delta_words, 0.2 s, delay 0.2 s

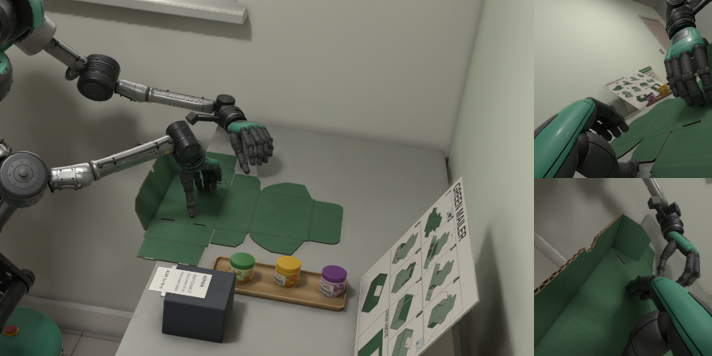R -53 963 1763, 19 98 -2, 12 -1 99, 96, tips 14 -16 121, 21 111 121, 3 111 122, -13 113 118, -28 110 98. L 63 942 1929, 31 66 -69, -29 75 59, 40, tips 15 -19 124, 21 -74 125, 4 -75 125, -12 -76 122, -28 -77 109. Base. Camera 975, 5 45 89, 99 -11 0

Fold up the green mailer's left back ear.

R down 8 near 1 tipleft 1t501500500i500501500m501501501r500500500l500500500 L down 2 near 13 tipaway 0 open 1t500500500i500500500m500500500r500500500l500501500 B500500500
